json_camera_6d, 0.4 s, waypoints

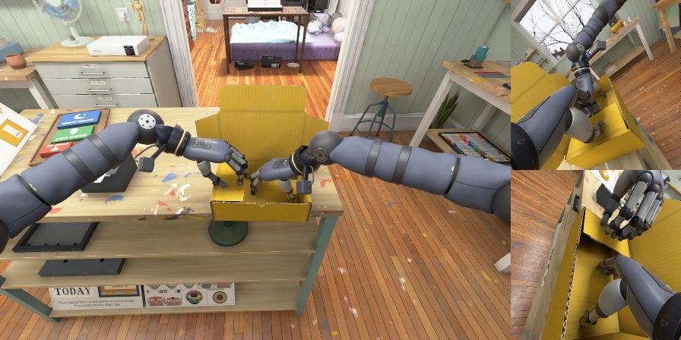R 45 71 657, 0 70 72, -93 -27 26, 96, tips 12 -12 123, 20 100 125, 3 98 124, -13 101 122, -28 100 104. L -62 29 589, 34 70 63, -94 27 21, 26, tips 17 -30 122, 21 -70 125, 4 -73 125, -12 -74 121, -28 -76 109. Base. Head -1 42. Camera 505, 0 -75 -66
{"right": {"position": [0.045, 0.071, 0.657], "rotation": [-0.373, 0.666, -0.646, -0.928, -0.268, 0.260], "gripper": 0.096, "thumb": [0.012, -0.012, 0.123], "index": [0.020, 0.100, 0.125], "middle": [0.003, 0.098, 0.124], "ring": [-0.013, 0.101, 0.122], "little": [-0.028, 0.100, 0.104]}, "left": {"position": [-0.062, 0.029, 0.589], "rotation": [0.018, 0.665, -0.747, -0.940, 0.265, 0.214], "gripper": 0.026, "thumb": [0.017, -0.030, 0.122], "index": [0.021, -0.070, 0.125], "middle": [0.004, -0.073, 0.125], "ring": [-0.012, -0.074, 0.121], "little": [-0.028, -0.076, 0.109]}, "base": [0.000, 0.000, 0.000], "head": [-0.019, 0.731]}

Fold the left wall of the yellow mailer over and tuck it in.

{"right": {"position": [0.047, 0.091, 0.670], "rotation": [-0.364, 0.653, -0.664, -0.931, -0.241, 0.274], "gripper": 0.081, "thumb": [0.015, -0.005, 0.125], "index": [0.021, 0.100, 0.125], "middle": [0.004, 0.100, 0.125], "ring": [-0.013, 0.101, 0.122], "little": [-0.028, 0.101, 0.104]}, "left": {"position": [-0.068, 0.027, 0.601], "rotation": [0.018, 0.664, -0.748, -0.973, 0.183, 0.139], "gripper": 0.019, "thumb": [0.016, -0.034, 0.122], "index": [0.021, -0.065, 0.125], "middle": [0.004, -0.068, 0.125], "ring": [-0.012, -0.068, 0.121], "little": [-0.027, -0.070, 0.109]}, "base": [0.000, 0.000, 0.000], "head": [-0.018, 0.731]}
